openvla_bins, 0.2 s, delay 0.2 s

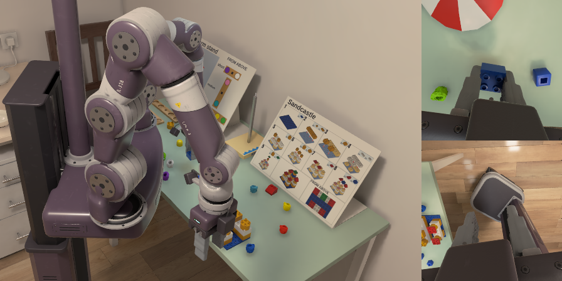R -2 230 975, -8 83 56, -69 35 -63, 42. L -70 48 1692, -7 82 57, 52 52 -68, 30. Base. Camera 1057, 7 -83 -56

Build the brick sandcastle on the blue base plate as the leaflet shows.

128 128 128 128 128 128 113 128 128 128 128 128 128 0 128 128 128
